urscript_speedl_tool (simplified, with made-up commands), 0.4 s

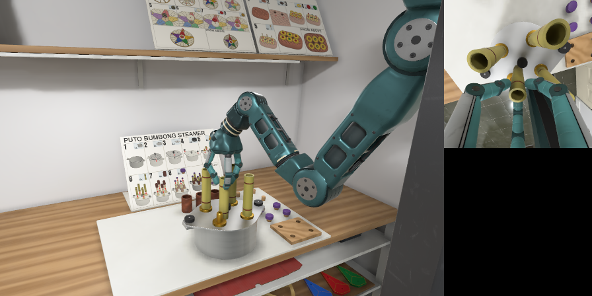R 16 344 819, 0 100 0, 93 0 -36, 31, tips 0 -24 152, 20 12 152, -21 12 153. Base. Camera 573, 1 28 96, 100 -2 0

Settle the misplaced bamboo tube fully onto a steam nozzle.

speedl(in_tool([0.000, 0.000, -0.005, 0.00, 0.00, 0.00]), a=5)
rq_move(239)
set_thumb([0.000, 0.032, -0.016])
set_index([-0.044, -0.025, -0.025])
set_middle([0.041, -0.023, -0.025])
set_base([0.000, 0.000, 0.000])
